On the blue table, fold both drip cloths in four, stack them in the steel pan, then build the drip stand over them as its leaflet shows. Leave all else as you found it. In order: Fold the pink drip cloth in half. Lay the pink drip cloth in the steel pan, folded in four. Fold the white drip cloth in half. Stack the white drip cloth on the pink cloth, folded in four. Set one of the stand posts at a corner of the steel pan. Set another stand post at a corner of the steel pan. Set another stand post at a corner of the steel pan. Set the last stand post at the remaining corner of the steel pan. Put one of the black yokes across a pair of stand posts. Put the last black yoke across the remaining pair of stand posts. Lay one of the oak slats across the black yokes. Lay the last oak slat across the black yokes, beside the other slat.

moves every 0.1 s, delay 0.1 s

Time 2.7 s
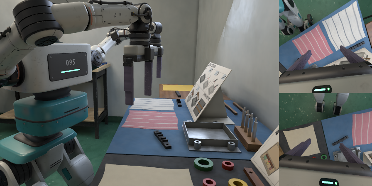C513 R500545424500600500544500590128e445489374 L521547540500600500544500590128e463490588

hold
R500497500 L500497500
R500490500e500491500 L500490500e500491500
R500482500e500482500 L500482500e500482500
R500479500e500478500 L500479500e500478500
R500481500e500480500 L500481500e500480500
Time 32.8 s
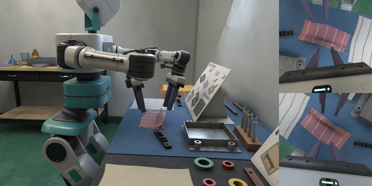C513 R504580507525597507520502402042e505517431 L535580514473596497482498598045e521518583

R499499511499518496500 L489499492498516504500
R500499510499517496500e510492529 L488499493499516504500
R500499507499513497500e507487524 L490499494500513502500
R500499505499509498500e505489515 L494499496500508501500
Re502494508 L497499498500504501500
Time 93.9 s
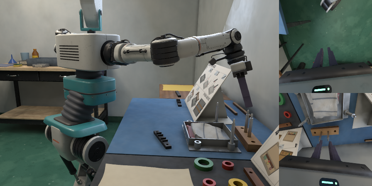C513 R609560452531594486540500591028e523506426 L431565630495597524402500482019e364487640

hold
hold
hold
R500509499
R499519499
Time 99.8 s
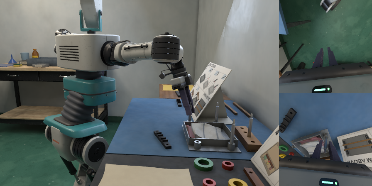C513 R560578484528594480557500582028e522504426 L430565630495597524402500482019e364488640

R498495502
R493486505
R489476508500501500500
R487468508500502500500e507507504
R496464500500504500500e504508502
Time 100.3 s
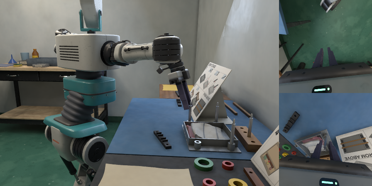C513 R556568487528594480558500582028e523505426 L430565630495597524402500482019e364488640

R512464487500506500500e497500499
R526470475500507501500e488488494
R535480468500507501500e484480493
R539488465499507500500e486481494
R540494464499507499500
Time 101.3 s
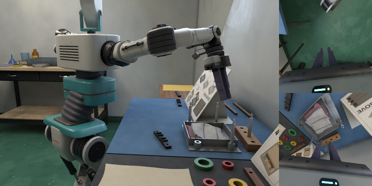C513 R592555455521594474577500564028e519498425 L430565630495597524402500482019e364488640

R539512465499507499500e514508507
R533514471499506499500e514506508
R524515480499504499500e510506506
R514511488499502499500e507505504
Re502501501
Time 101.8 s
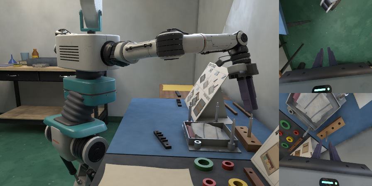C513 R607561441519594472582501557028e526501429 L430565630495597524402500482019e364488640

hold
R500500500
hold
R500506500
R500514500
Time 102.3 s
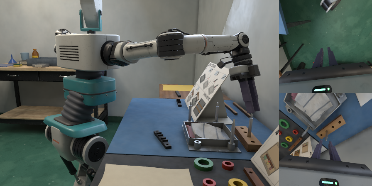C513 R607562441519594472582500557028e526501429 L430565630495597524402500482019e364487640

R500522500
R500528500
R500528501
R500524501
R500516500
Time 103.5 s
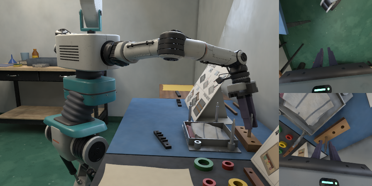C513 R607577441519594471582500557024e527501429 L430565630495597524402500482019e364487640

hold
hold
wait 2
R500490500
R499480500
R493473499500502500500
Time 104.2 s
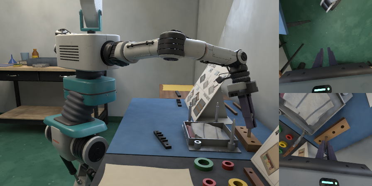C513 R607575441519594471582500557011e526501429 L431565630495597524402500482019e364487640

R485471497500504500500e487497492
R472475493500506500500
R459481491500507500500
R453484490500508500500
R451486490501509501500e463490486
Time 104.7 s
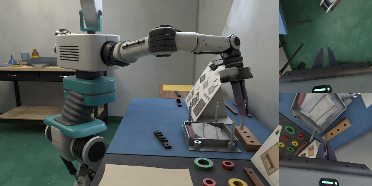C513 R593561438518594469587499549011e512496422 L430565630495597524402500482019e364487640

R452487490501509501500e463494488
R452489490500509501500e462494490
R451492489500509501500e460494492
R451499490500509501500e459495494
R457513491500509501500e465499496
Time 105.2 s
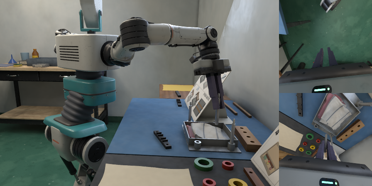C513 R566556432512594467594499533011e490493416 L430565630495597524402500482019e364488640

R467525493500508501500e475504497
R482527496501505501500
R494521499501503501500
R499512500
hold
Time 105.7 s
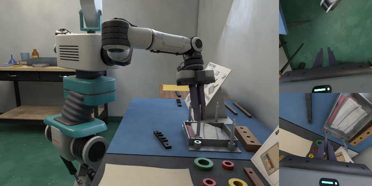C513 R554567429508594467597500523011e484494415 L430565630495597524402500482019e364487640

hold
hold
R501503501
R501506501
R501507501
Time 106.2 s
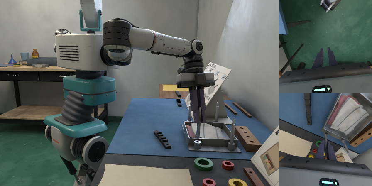C513 R554569429508594467597500523011e484494415 L430565630495597524402500482019e364487640

R501507501
R500509501
R500510501
R500511501
R500512501
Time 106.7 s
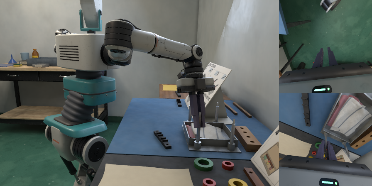C513 R554574430508594466597500523011e486495415 L430565630495597524402500482019e364487640

R500511500e501505499
R500509500
R500505500
hold
hold
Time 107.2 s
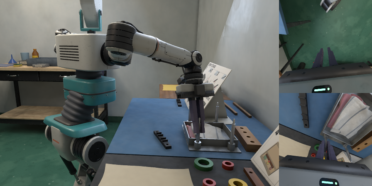C513 R554578430508594467597500523011e486496415 L430565630495597524402500482019e364487640

R500500501500500499517
hold
R500500500500500500500
hold
hold
hold
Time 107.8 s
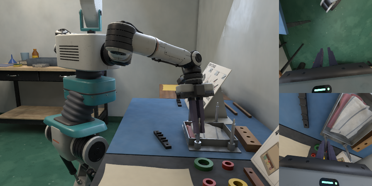C513 R554578430508594466597500523011e486496415 L430565630495597524402500482019e364487640

hold
hold
R500499501
R499493505
R498486509
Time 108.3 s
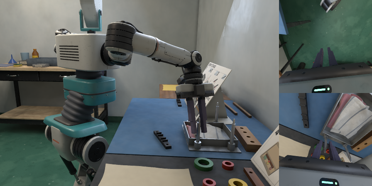C513 R554577430508594466597500523028e486496415 L430565630495597524402500482019e364487640

R496481513501499501500
R494479518502498501505
R488482526504495502500e495502499
R482487533507492503500e492505499
R479492536508491504500e494505499
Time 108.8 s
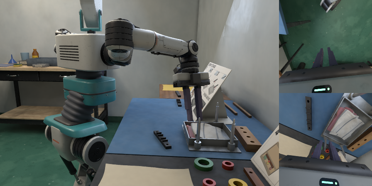C513 R550567441508596471596501529028e484495415 L430565630495597524402500482019e364488640

R479497534508491504500e495505499
R485503525506493503500e497505499
R491507516504496502500
R496506508
hold
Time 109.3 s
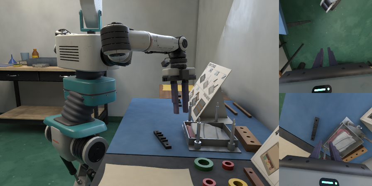C513 R542567455506598483591502541033e483497415 L430565630495597524402500482019e364488640

R500500500501500500500
hold
hold
B500500499
B499500491
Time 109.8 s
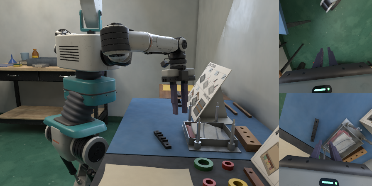C513 R541568455506598484591501541033e482498415 L430565630495597524402500482019e364488640

B498500475
R499500499 B497500459
L501500500 B496500446
R500501499 L501500500 B496500438
R500501499 B495500434
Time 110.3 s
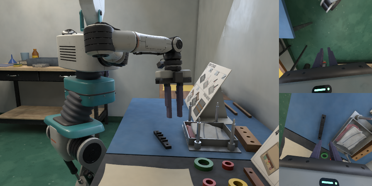C513 R530568438504598483596501528033e462498406 L445565628499597525400500496019e384488648

B495501436
B496501443
L500500500 B497500455
B498500471
R501500500 L500500500 B499500487
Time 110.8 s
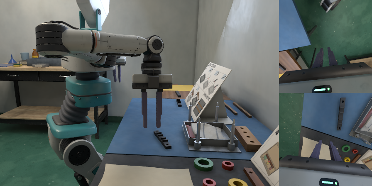C513 R508568417500598483600501507033e438498400 L465565620504597524401499517019e408487653

R501499501 L498500501
hold
L500500500
hold
hold
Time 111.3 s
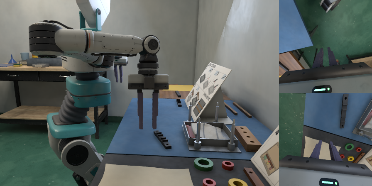C513 R507568416500598483600501506033e438498400 L466565620504597524402500518019e407488653

R504500509501499500500
R509501519503497500500
R515507530504496500500
R519514537505495500500
R520519540506494501500 L500500500
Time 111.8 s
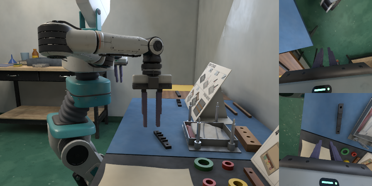C513 R513571428500599488599501512033e449498397 L466565620504597524402500518019e407488653

R519522540506493501500e544510493
R519524539506494500500
R518524536506495500500
R512521526505496500500
R507517515504497499500
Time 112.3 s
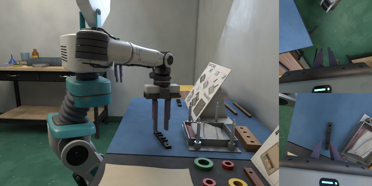C513 R522583448499600498598501522033e472503395 L466565620504597524402500518019e407488653

R503509506502498499500
R501503502
hold
hold
R500507500
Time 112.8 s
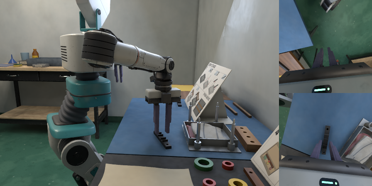C513 R523586450500600500597500524033e474503395 L466565620504597524402500518019e407488653

R500515500
R500518500
R500516500
R500509500
hold
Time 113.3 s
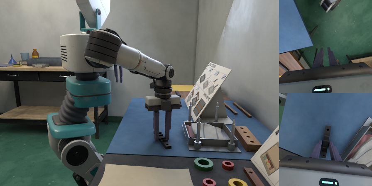C513 R523594450500600500597500524033e476503396 L466565620504597524402500518019e407488653

hold
R500500500500500500467
R500500500
hold
hold
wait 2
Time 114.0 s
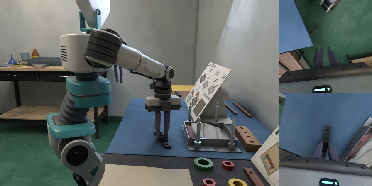C513 R523594450500600500597500524021e476503396 L466565620504597524402500518019e407488653

R500490500500499500500
R502480501500497500500e493503498
R509474505500491500500
R517472507500485500500
R523474509500482500500
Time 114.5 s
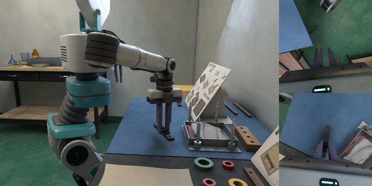C513 R527583452500600500593500537021e477504396 L466565620504597524402500518019e407488653

R527477509500482500500
R530478507500482500500
R531478504500482500500
R531478500500482500500
R530478497500482499500
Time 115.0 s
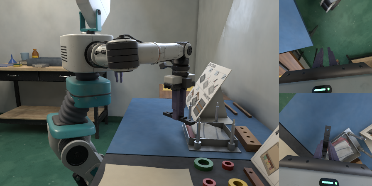C513 R543570454500600500575500566021e492508400 L466565620504597524402500518019e407488653

R529478493500483499500
R528478489499483500500
R527478485499482500500
R526480482500482499500
R524482478500482499500
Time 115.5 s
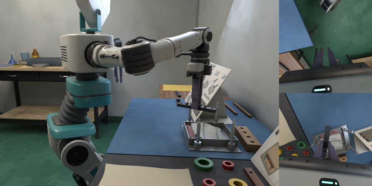C513 R558558448500600501548499587021e500509404 L466565620504597524402500518019e407488653

R522484474499482499500
R519489470499482499500
R516496469499482499500
R512506472499483499500
R507514479499486500500
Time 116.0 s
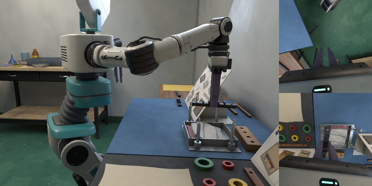C513 R568555433500600501516499599021e502509404 L466565620504597524402500518019e407488653

R503517488499492500500
R501516496
R500510500
hold
hold
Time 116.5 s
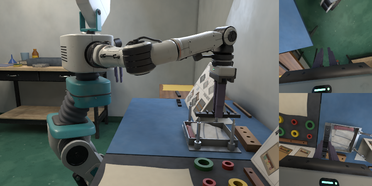C513 R569561430500600500509500600021e500509403 L466565620504597524402500518019e407488653

hold
R500502501
R500504502
R500508502
R500511501
R500511500
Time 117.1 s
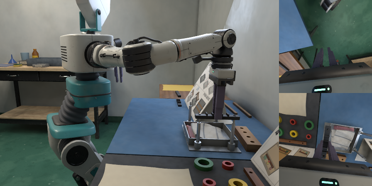C513 R569565430500600500509500600021e500509403 L466565620504597524402500518019e407488653

R500510500
R500506500
R500502500
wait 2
R500500499500500500514
hold
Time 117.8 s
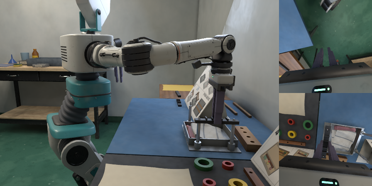C513 R569567430500600500509500600021e499509403 L466565620504597524402500518019e407488653

R500500500
hold
hold
hold
R500494500
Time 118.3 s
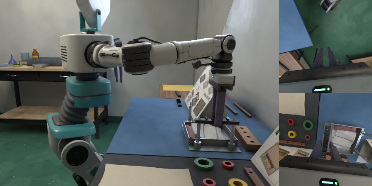C513 R569567430500600500510500600035e499509403 L466565620504597524402500518019e407488653

R500484500
R496476502500504500500
R488471504500511500500
R481469505500516500497
R478468506501518500500
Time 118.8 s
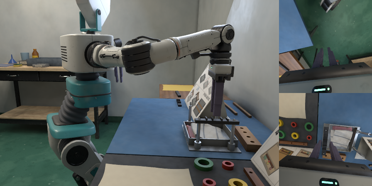C513 R565556431501600500520500598035e498508402 L466565620504597524402500518019e407488653

R481472506501516501500
R486480505500511501500
R489486504500508501500
R490487502500508500500
R490487503500508500500e496494500
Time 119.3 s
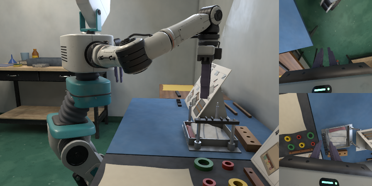C513 R557544434501600500543500590032e496508401 L466565620504597524402500518019e407488653

R489491504500508501500e495490499
R488496504500507501500e492492497
R492499503501505500500
hold
hold
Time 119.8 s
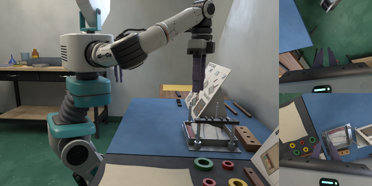C513 R552540435501600500554500584032e493505400 L466565620504597524402500518019e407488653

hold
hold
B500500501
B501500508
B502500523
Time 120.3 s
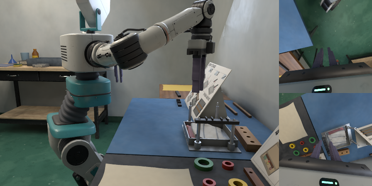C513 R553540437500600500553499584032e494505401 L465565620504597524401500517019e406488653

R501500501 B503500540
L499500501 B504500553
B505500562
R500500501 B505501565
B505501563
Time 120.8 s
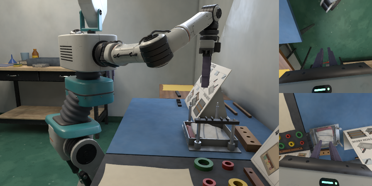C513 R569540466500600500535499594032e519505419 L445565628499597525400500497019e381488647

B504500556
B503500544
B502500528
R500500499 B501500512
R500500498 L501500500
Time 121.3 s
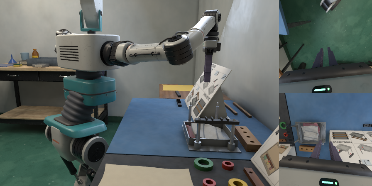C513 R576540488500600500521500598032e534505435 L431565630496597524402500483019e364488641

R500500498500500500500
hold
hold
R493500509500504500500
R485501519500509500500
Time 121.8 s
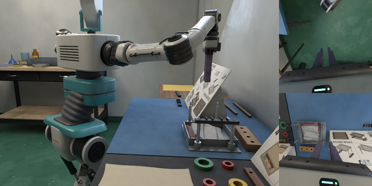C513 R575540489500600500524500597032e534505435 L431565630495597524402500483019e365488641

R480505531500513500500
R477510539500517500500
R477514544500519500500
R479517545501519501500
R483520546501519501500
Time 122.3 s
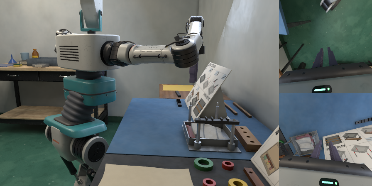C513 R563546510501600500553500585032e543509444 L431565630495597524402500483019e365488641

R486522545500519500500
R488523545500519500500
R490523546501519500500
R493524546501519500500e515511537
R496524546501519500500e512505535
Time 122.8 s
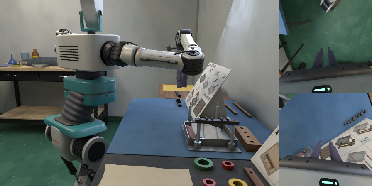C513 R556559535500600499579500561032e554518465 L431565630495597524402500483019e365488641

R498524546501519500500e510503537
R500525546501519500500e508506539
R504524547501519500500e506509540
R506523547501519500500
R509523546501520499500
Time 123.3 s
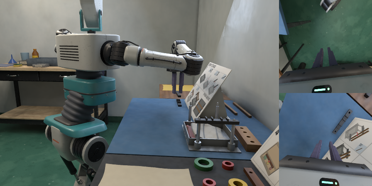C513 R557573561499600499596501529032e557522488 L431565630495597524401500483019e365488641

R511523546501520499500
R514522545501519499500
R516520542501518499500
R514517533501514499500
R511513521501510500500
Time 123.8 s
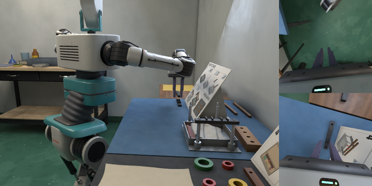C513 R563584584500600499600500496032e554527510 L431565630495597524402500483019e365488641

R507507510
hold
R501500500500500499500
hold
R501502500
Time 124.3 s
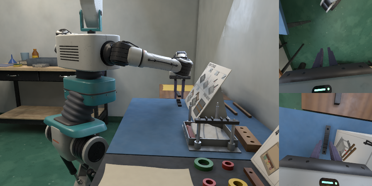C513 R565586586500600499600500491032e553527513 L431565630495597524402500483019e365488641

R501508500
R501515500
R501518500
R501516500
R501510500
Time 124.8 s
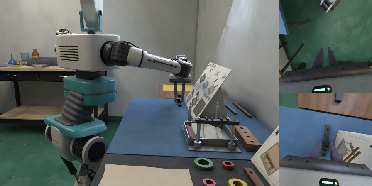C513 R565593587500600499600500491032e553530513 L431565630495597524402500483019e365488641

hold
R500500500
R500499500501501500468
hold
R500500500500500500500
